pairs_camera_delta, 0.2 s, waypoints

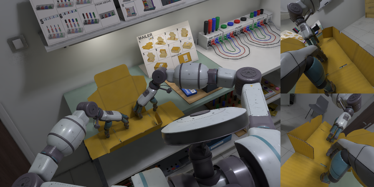R 43 110 1498, 12 70 70, -91 37 -21, 72, tips 21 11 153, 30 104 154, 6 104 155. L -132 209 1421, 10 75 66, -85 41 -33, 99, tips 21 0 154, 30 -117 155, 5 -121 154. Base. Camera 1879, -11 -76 -64

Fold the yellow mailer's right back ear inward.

R: position x=+1 y=+6 z=-7 rotation rx=-1.1 ry=+0.0 rz=+0.2 grip=+1 thumb thumb_x=+0 thumb_y=+0 thumb_z=+0 index index_x=-1 index_y=+0 index_z=+0 middle middle_x=+0 middle_y=+1 middle_z=+0 | L: position x=+0 y=+9 z=+5 rotation rx=-1.1 ry=-0.2 rz=+0.9 grip=+1 thumb thumb_x=+0 thumb_y=+1 thumb_z=+0 index index_x=+0 index_y=+1 index_z=+0 middle middle_x=+1 middle_y=+2 middle_z=+1
